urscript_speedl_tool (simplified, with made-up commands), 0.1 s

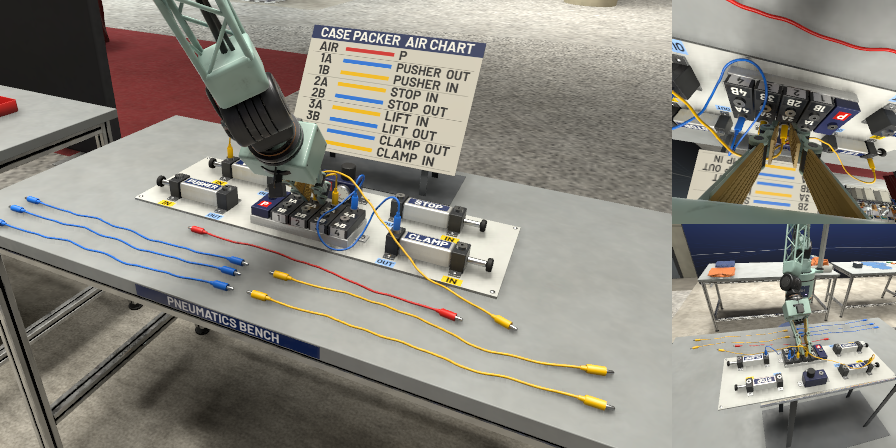R -31 488 992, 23 71 67, -94 0 33, 21. Camera 567, 1 49 87, 100 -3 0

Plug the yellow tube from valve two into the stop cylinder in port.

speedl(in_tool([0.002, 0.001, -0.045, 0.00, 0.00, 0.00]), a=5)
rq_move(224)
